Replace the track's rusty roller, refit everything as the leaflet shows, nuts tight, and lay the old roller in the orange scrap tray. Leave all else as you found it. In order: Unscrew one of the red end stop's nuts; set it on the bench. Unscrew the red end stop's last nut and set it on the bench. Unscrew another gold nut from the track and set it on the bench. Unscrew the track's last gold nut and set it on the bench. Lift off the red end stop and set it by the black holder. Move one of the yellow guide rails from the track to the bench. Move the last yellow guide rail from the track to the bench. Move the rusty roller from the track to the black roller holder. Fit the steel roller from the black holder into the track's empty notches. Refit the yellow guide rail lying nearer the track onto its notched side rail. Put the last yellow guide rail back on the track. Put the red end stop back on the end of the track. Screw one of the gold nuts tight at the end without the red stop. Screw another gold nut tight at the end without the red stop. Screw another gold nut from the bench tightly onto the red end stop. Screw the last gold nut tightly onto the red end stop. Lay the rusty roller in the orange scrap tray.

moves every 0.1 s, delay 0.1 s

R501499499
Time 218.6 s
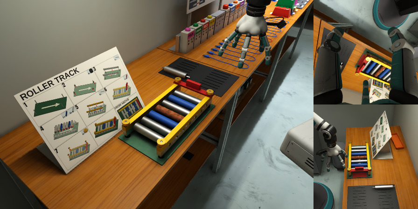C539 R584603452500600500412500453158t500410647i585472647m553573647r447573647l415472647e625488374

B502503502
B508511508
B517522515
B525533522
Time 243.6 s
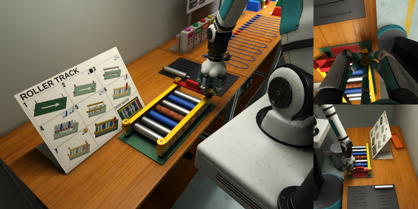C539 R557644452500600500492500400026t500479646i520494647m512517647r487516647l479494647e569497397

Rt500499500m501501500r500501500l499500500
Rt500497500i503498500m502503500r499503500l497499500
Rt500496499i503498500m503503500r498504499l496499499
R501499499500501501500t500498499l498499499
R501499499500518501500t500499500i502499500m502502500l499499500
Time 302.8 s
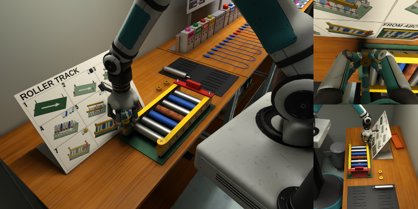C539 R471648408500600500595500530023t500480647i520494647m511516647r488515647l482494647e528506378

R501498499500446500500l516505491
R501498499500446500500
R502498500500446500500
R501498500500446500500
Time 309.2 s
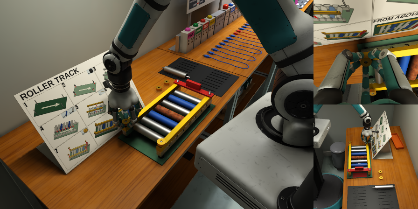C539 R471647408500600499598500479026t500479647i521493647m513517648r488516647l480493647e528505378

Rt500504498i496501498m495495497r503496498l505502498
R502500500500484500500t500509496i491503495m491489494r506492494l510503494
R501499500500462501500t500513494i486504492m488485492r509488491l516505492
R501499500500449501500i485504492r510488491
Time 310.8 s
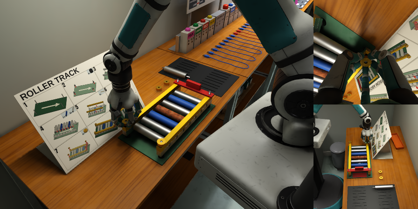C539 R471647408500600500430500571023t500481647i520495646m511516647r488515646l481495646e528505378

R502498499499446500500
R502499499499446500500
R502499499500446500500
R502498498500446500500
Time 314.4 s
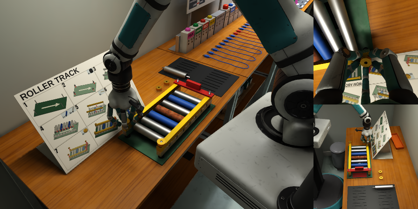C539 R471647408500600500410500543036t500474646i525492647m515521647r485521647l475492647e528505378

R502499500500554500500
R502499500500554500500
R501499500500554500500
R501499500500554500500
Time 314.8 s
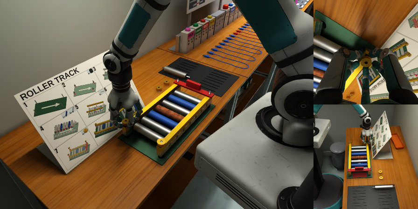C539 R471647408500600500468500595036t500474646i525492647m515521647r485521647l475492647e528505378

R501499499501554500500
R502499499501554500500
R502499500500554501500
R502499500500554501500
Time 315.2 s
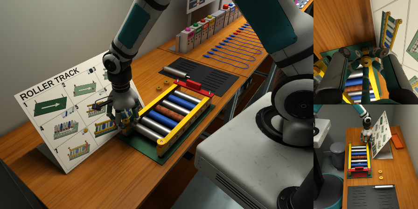C539 R471647408500600500546500589036t500474646i525492647m515521647r485521647l475492647e528505378

R501498500500554500500
R501498500500554500500t500499501l501500500
R501499500500554500500t500503501i496501500m497497500r502497500l504501500
R501500500500554500500t500504500i495501500m497496500r503496500l506502500
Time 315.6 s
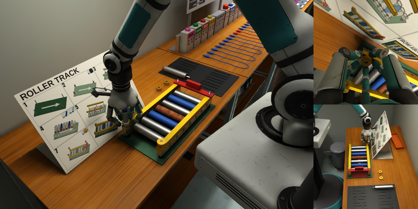C539 R471647408500600500596500529036t500473647i525492647m515521647r485521647l476492647e528505378

R501499500500544500500t500506500m497496500r503496500
R502499500500523500500t500506500i495502500m497495500r503496500l506502500
Rt500505500i495502500m499499500r503496500l502500500
Rt500500499i499501500m499500499r503496500l501500499
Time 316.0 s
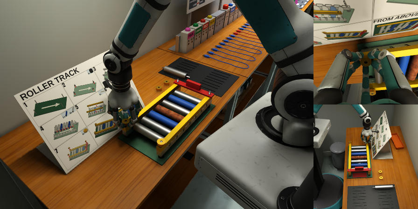C539 R471647408500600500598500479026t500479647i520493647m513517648r488517647l480494648e528505378

Rt500504498i495502498m496495497r502496498l507502497
R502500499500490500500t500508496i490504494m492490494r506492494l513504494
R501499500500469500500t500513494i484505491m489486492r509488491l518506491
R501499500500452500500i483505490m490486491l517506490
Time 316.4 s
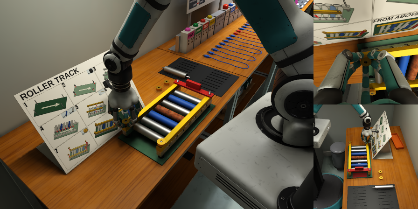C539 R471647408500600500600500490024t500480647i520494647m512516647r489515647l481493647e528505378

R501499500500447500500
R501498499500446501500i484504491
R501498499500446501500l516507491
R502498500500446500500r509488492
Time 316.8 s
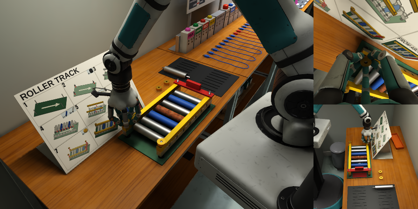C539 R471647408500600500577500564023t500481647i519495647m512516647r489515646l482494647e528505378

R501498500500446500500
R501498499500446500500
R501498499500446500500i484502491
R501498499500446500500
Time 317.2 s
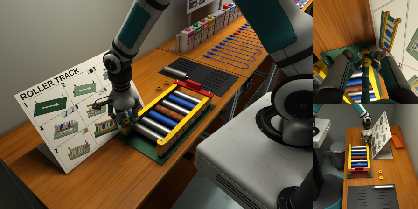C539 R471647408500600500508500600023t500481646i519495647m512516647r489515647l481494647e528505378

R501498499499446500500
R501498499499446500500
R502498499500446500500
R502498499500446501500r510488492
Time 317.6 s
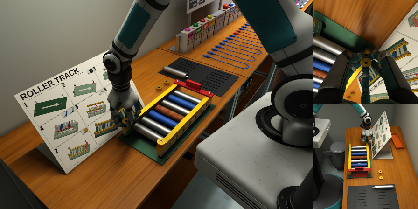C539 R471647408500600500434500576024t500481646i519495646m512516647r489515647l481494647e528505378

R501498499499446500500
R501498499500446500500
R502498499500445500500
R502498499500445500500
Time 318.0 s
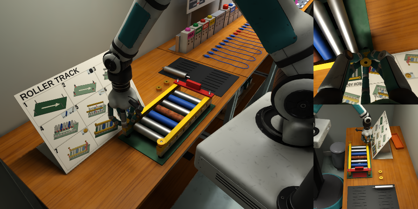C539 R471647408500600500400500505023t500481647i519494646m512516647r489515647l481494647e528505378

R502498499499446500500i484502492r511487491
R502498499499446500500
R502498499500446500500
R502498499500446500500
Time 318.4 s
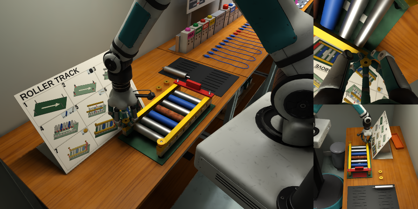C539 R471647408500600500434500425023t500481647i519494647m512516647r489515646l481494647e528505378

R502498499500446500500
R502498499500446500500
R502498499500446500500
R502498499500446500500t500508496i487501494m493489494r508491494l513506493
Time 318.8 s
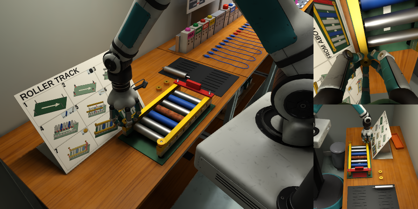C539 R470647408500600500498500400023t500480647i519494647m512516647r489515646l481494647e528505378

R502498499500446500500t500503499i496501498m497496498r503497498l504502498
R502498499500447500500t500499500i500501500m500501500r499500500l499500500
R502499500500464500500i501500500m500501500r499501500
R502499500500485500500l499500500
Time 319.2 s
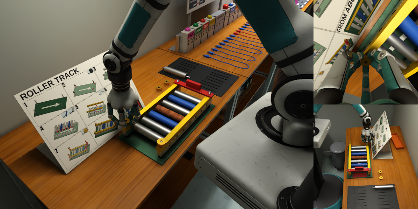C539 R471647408500600500568500427026t500479647i521494647m513517647r488516647l480493648e528505378

Rt500500499i500499499m501501499r500501499
Rt500498499i502499499m502502499r499503499l498500499
Rt500495499i505498499m503504500r497505500l494499499
Rt500495500
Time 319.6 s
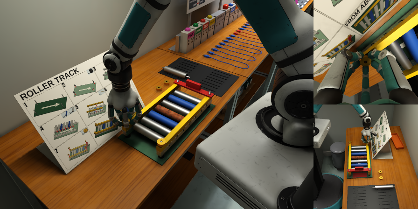C539 R471647408500600500572500431029t500477646i522493647m514518646r487517646l478493647e528505378

R501499500500510500500t500497500i502499500m501502500l497499499
R501499500500531500500m500501500l500499500
R501499500500548500500t500501500l501500500
R502499500500554500500
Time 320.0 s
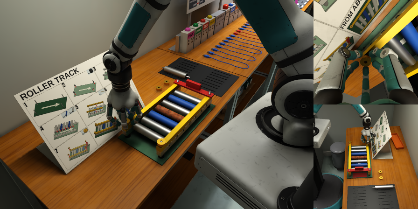C539 R471647408500600500549500413037t500473646i525492646m515521646r485521647l474492647e528505378

R502499500500554500500
R501499500500554500500
R501499500500554500500
R501499500500554500500
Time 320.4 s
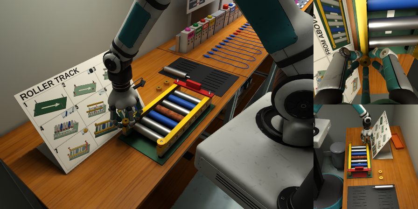C539 R471647408500600500461500408036t500474646i525492646m515521646r485521647l475492647e528505378

R502499500500554500500
R501499500501554500500
R501499499501554500500
R501499499500554500500
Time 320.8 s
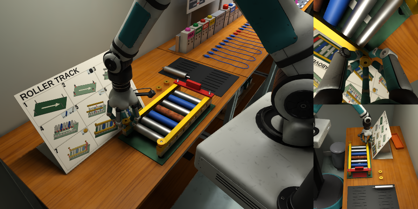C539 R471647408500600500411500454036t500474646i525492646m515521646r485521647l475492647e528505378

R502499500500554500500
R502499501500554500500
R501499500500554501500
R501499500500554501500
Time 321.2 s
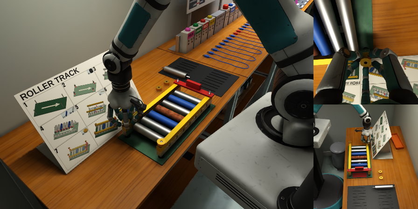C539 R471647408500600500405500532036t500474646i525492646m515521646r485521647l475492647e528505378

R502498500500554500500
R502498500500554500500
R501499500500554500500
R501500499500554500500
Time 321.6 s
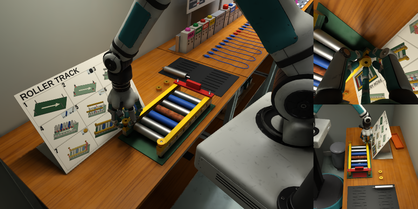C539 R471646408500600500457500590036t500474646i525492646m515521646r485521647l475492647e528505378

R501499500500554500500
R502499500500553500500
R502499500500554500500
R501499500500554500500
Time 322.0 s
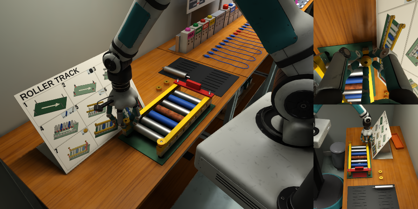C539 R471647408501600500534500594036t500474646i525492646m515521646r485521647l475492647e528505378

R501499500500554501500
R501499500501554500500
R502499499500554500500t500501500i499500500m499499500r501499500l502500500
R501499499500554500500t500505500i496501500m497496500r503496500l505501500
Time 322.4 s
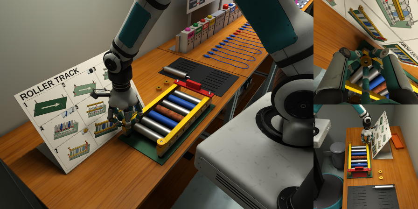C539 R471647408500600500591500540036t500474646i525492646m515521646r485521647l475492647e528505378

R502499500500552500500
R501499500500536500500t500505500i496502500m497496500r503496500l505502500
R501499500500515500500t500505500i496502500m497496500r503496500l505502500
Rt500499500i495502500m500499500r503496500l505502500
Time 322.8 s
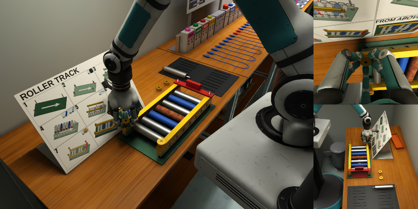C539 R471647408500600499598500480028t500479647i521493647m513518647r488517647l480493647e528505378

R502499500t500499500i500500499r500499500l503501500
R502499500500498500500t500505498i494502497m495494497r503495497l506502497
R502499500500482500500t500511496i489504494m492489494r506491494l511504494
R502499500500461500500t500512495i486505493m491488493r508489493l513505492
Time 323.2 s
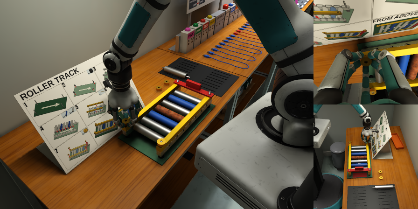C539 R471647408500600499599500483026t500479647i520493647m512517647r488516647l482493647e528505378

R502499500500449501500t500509496i489503495m494490494r507492495l510505494
R502499500500446501500t500509495i488503494m493488493r508491494l512505493
R502498500500446500500t500511495i486503493m492486492r509489493l514506492
R501498500500446500500t500511494i485504492m492486491r509488492l514506491
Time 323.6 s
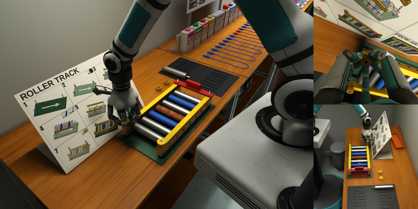C539 R471647408500600500584500554024t500480647i520494646m511517647r489515646l482494647e528505378

R501499500500446500500
R501498500500446501500m492485491
R501498500500446500500
R501498500500446500500
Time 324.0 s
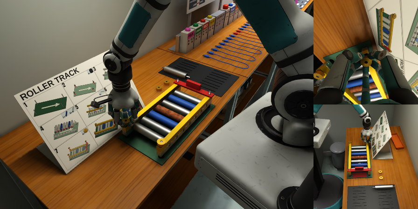C539 R471647408500600500520500598024t500480647i520494646m511517647r489515646l483494646e528505378

R501498499500446500500
R501498499500446500500
R501498499500446500500
R501498499499446500500
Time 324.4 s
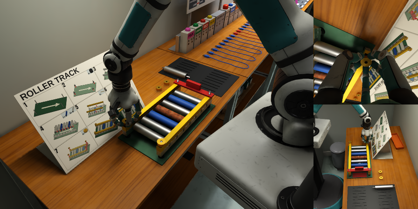C539 R471647408500600500444500583024t500481646i519494646m511517647r489515646l482494646e528505378

R501498499499446500500i485503492m493485492l514507492
R501498499500446500500
R501498498500446500500
R502498498500446500500
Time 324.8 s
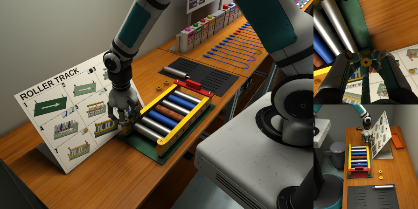C539 R471647408500600500402500517024t500480647i519494646m511517647r489515646l482494646e528505378

R502498498500446500500
R502498498500445500500
R502498498500445500500m494485492
R502498499499446500500
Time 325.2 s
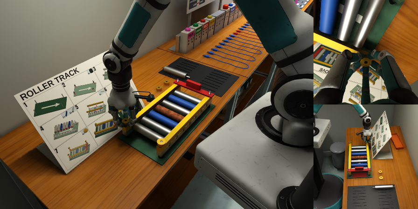C539 R470646408500600500419500441024t500480647i519494646m511517647r489515646l482494647e528505378

R502498499499446500500
R503498499500446500500
R503498499500446500500
R503498499500446500500
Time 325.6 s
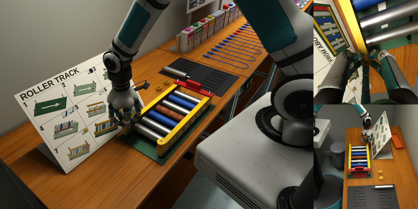C539 R470646408500600500486500401024t500480647i519493646m512517647r489515646l482494647e528505378

R503498499500446500500t500506497i492502496m497491496r505494496l508504496
R502498499500446500500t500501500i499500500m500499500r500499500l501500500
R502498499500453500500t500499500i501500500m500501500r500501500l499500500
R502499500500473500500m500501500r499501500
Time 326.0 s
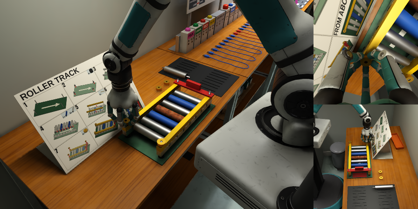C539 R470646408500600500560500420026t500479647i520493647m512517647r488516647l482493647e528505378

R502499500500491500500t500499499i500500499m501500499l499501499
Ri501499499m501500499r499501499l499501499
Rt500496499i504498499m503503499r498504499l496500499
Rt500496500i504498500r497504500l494499500
